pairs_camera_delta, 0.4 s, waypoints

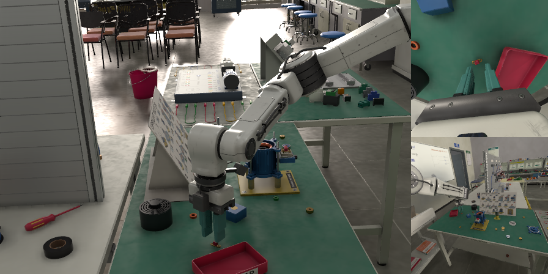R 18 219 1074, 5 93 36, 75 20 -63, 27. Base. Camera 1369, -5 -93 -36

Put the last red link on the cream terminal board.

position x=+0 y=+22 z=+13 rotation rx=-0.2 ry=-5.8 rz=-2.0 | base forward=+0 left=+0 turn_left=+0.0
